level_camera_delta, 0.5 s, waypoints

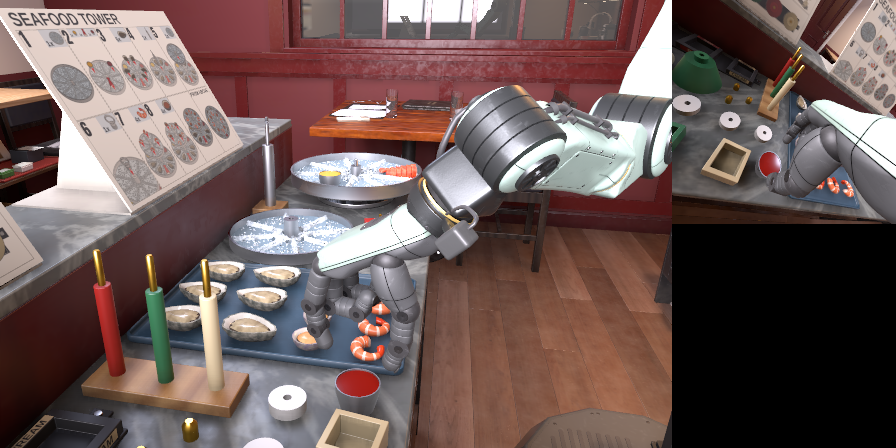R 22 323 481, -1 100 0, -88 -2 47, 37, tips 19 17 148, 20 95 150, 8 52 89, -13 49 80. Base. Camera 404, 0 36 93, 100 0 0

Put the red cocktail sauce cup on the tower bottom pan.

R502549500500500500499t500500500i500500500m500500499r500500500
